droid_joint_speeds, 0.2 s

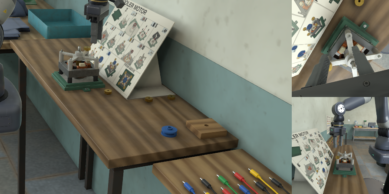R joints -27 37 79 0 64 66, 492 224 988, 1 0 -100, -62 -78 -1, 44. Torso joints 518. Camera -128 -1303 1442, 45 81 -37, 89 -44 10

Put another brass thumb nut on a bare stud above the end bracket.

[0.39, -0.14, 0.26, 0.02, -0.12, -1.04, 0.60, 0.000]
